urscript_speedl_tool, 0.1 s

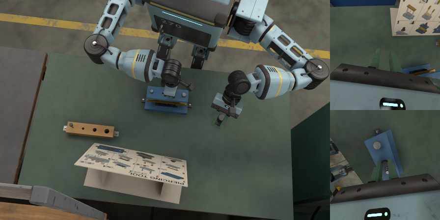R 109 1361 579, 10 99 -2, -23 0 -97, 17. L 284 1283 414, -25 82 -52, -90 0 43, 25. Base. Camera 2349, 5 94 34, 100 -5 0

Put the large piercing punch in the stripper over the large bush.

speedl(in_tool([0.000, 0.000, 0.000, 0.00, 0.00, 0.00]), a=5) # right
rq_move(179) # right
speedl(in_tool([0.000, 0.000, 0.000, 0.00, 0.00, 0.00]), a=5) # left
rq_move(198) # left
set_base([0.000, 0.000, 0.00])
